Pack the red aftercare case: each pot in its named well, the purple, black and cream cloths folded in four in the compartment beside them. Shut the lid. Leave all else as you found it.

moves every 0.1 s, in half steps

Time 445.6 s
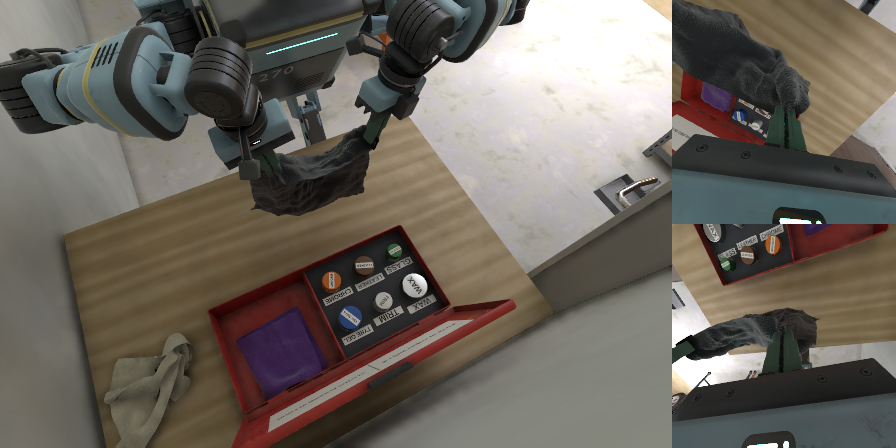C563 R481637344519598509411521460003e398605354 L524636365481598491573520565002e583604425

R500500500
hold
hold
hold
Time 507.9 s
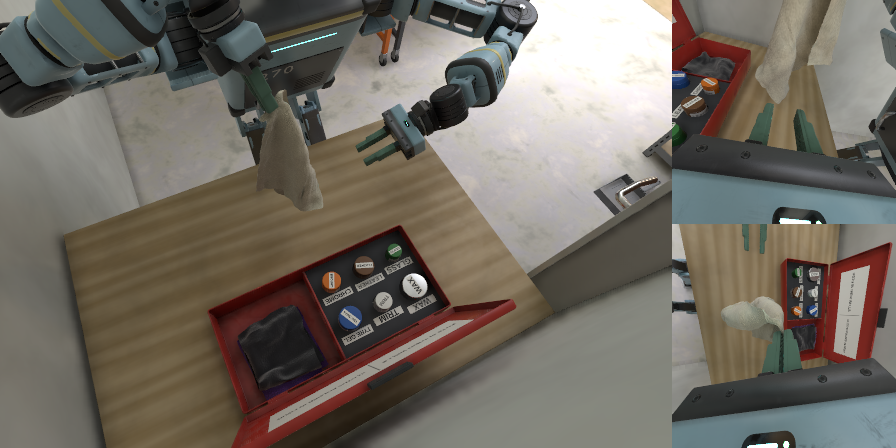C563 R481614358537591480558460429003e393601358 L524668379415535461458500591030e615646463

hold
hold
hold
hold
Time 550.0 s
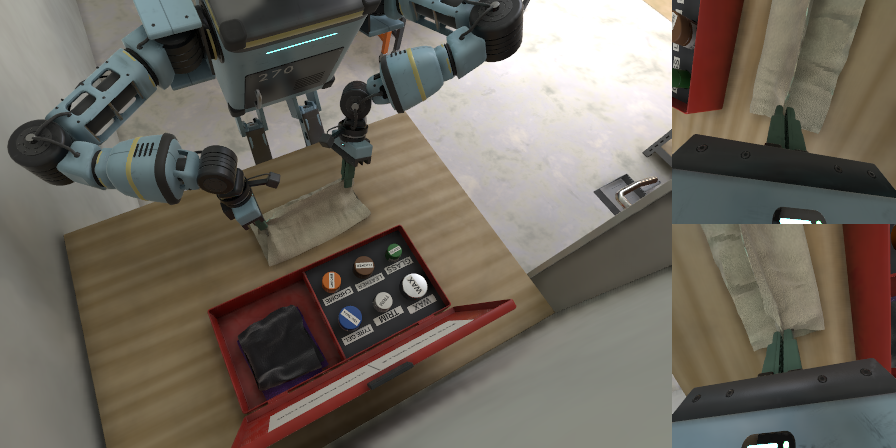C563 R466704352527596495541484410003e375647358 L517702380496588453450539577002e587618421

R482518521497502501500 L489520526493498495500e485516482
R483518517 L490520522493498495500e481514481
R486520516 L493520521494496494500
R486522514 L495522520494496494500
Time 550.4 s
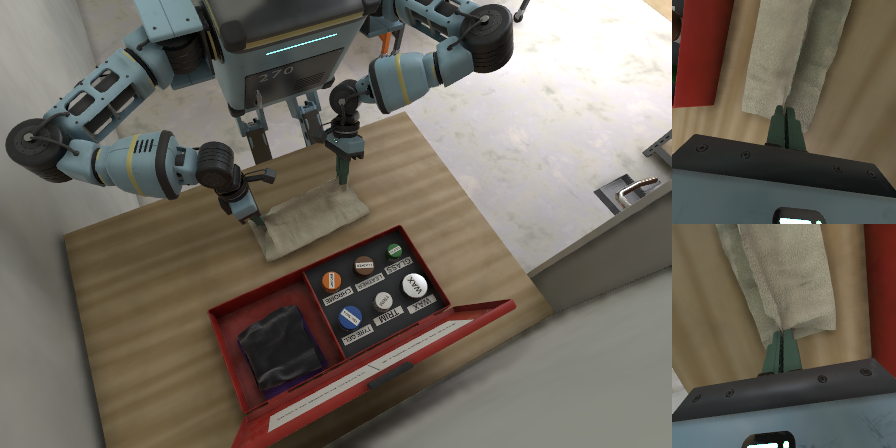C563 R463708356527596495541484410003e372649360 L515706385500586448450545574002e583622417

R488520511 L495522515493498495500
R488522509 L495524515495498496500
R490522503 L498522512497498497500
R495522496 L502518505
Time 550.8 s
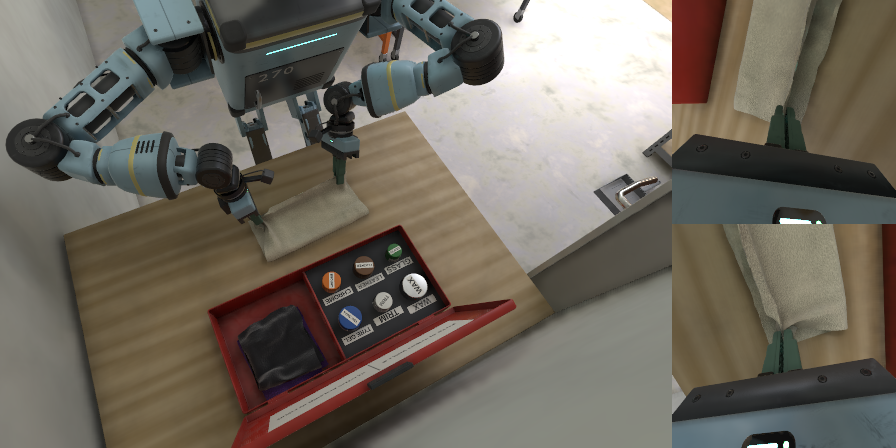C563 R462712358527596495541484410003e371650362 L513711387501583445450548572002e580628414

R496522492 L503518503
R499518491497500501500 L506516502
R499512491 L506510502
hold
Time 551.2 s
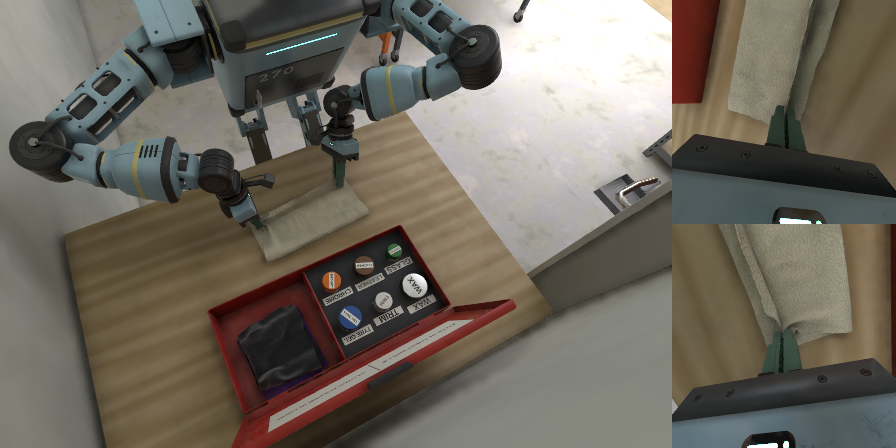C563 R462716358527596494541483410003e371652362 L513713387501583445450548572002e580630413

hold
hold
R496500494499502502516 L504500501501500498510
R496498494499502502526 L503498503501500498516
R497496497 L502494505
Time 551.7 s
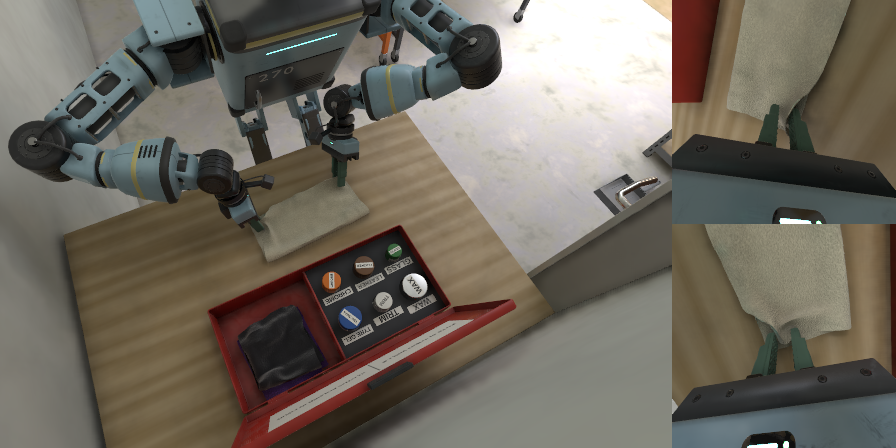C563 R462715357526596494540483410027e371652362 L513713388502584445450548572018e580630413

R500492500500500500509 L500492506501498498505
R500484500 L498490512
R497478501e498484499 L494486517500500500500
R497476501 L496482518
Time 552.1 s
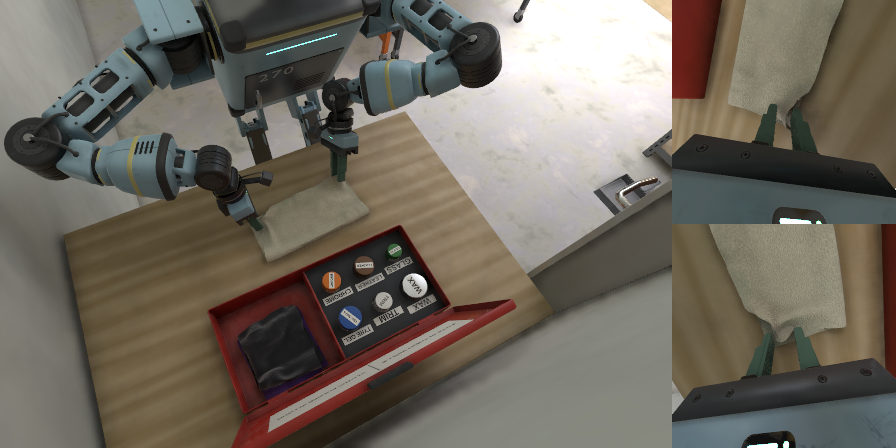C563 R461712357527596494540483410030e370650362 L513710391502584445450549572020e579629413

R499474502500500500504 L498480518502500501508
R501470503501498503500 L502474518506502502500e511470512
R505466504503498503504 L509466516511504506507e524458528
R509462505506498502500 L515460516516504508500
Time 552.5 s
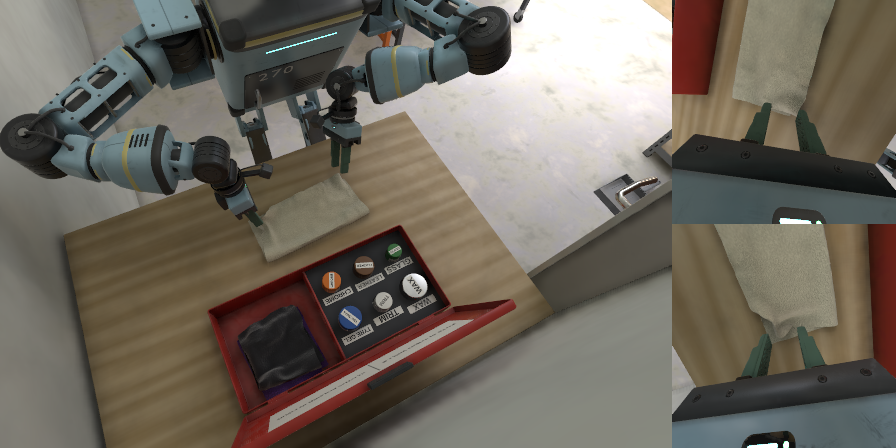C563 R462705358525597496541485410038e371647361 L514704395499587450450543575035e582623416

R508462507508498503503 L517458517516504508504
R507464505505500504500 L512460513513504507500
R505474504503500503500 L509472512511504506500
R504486501 L504486506
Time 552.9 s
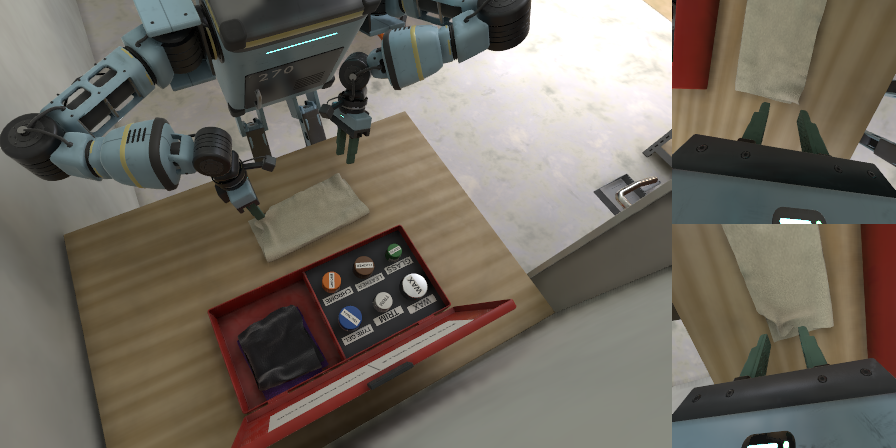C563 R463698359524597499542489410041e373645359 L517696398494591458451533580039e590615425

R502496501502500501500
L500500500
hold
hold
R503500499500504500500 L503500499
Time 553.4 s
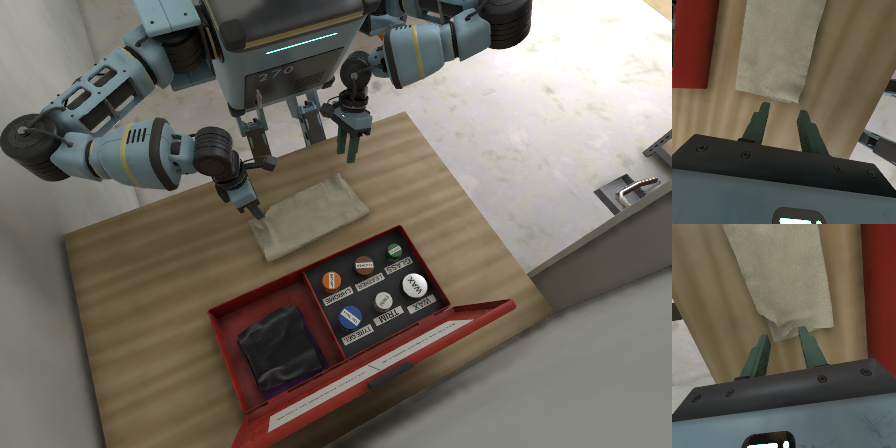C563 R463698359523597500542490410041e374645359 L517696398494591458451533580039e590614426

R506500500502510501505 L506498500502500501504
R512500502503516503500 L511496500503500503500
R518500504502522505505 L515496501503500503504
R520498505502528505500 L518496502504502501500
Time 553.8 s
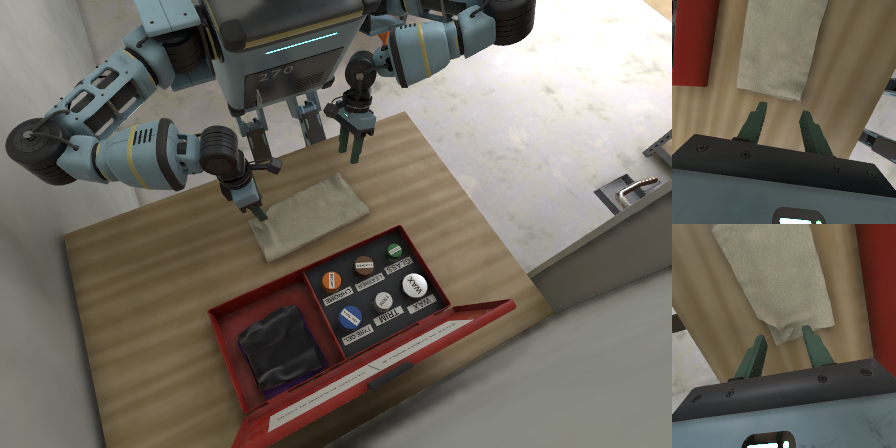C563 R466698359521598499531492405051e377645357 L519695398492591460450531581046e593614429

R520498505504532506505 L518496502506502502503
R521498505504532506500 L518496502506502502500
R523498506504532506504 L520494503505502504504
R521498505504532506500 L520494503505502504500
